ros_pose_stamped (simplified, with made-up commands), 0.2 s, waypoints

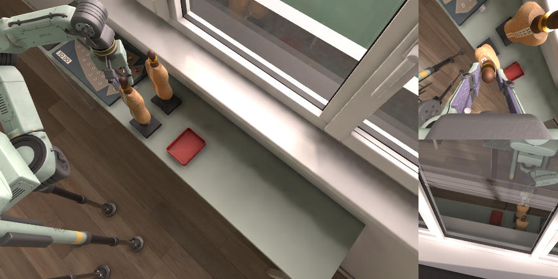R 579 39 313, 0 1 -100, 84 -53 0, 33. Base. Camera 435 -530 1006, 26 30 -92, 72 -70 -2
pose: {position: {x: 0.5788, y: 0.0387, z: 0.3131}, orientation: {x: -0.876, y: -0.482, z: -0.002, w: 0.004}}
gripper: {position: 0.0327}
base: {forward: 0.0000, left: 0.0000, turn_left: 0.000}

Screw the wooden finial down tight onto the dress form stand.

pose: {position: {x: 0.5788, y: 0.0388, z: 0.3129}, orientation: {x: -0.721, y: -0.693, z: -0.002, w: 0.000}}
base: {forward: 0.0000, left: -0.0001, turn_left: 0.000}
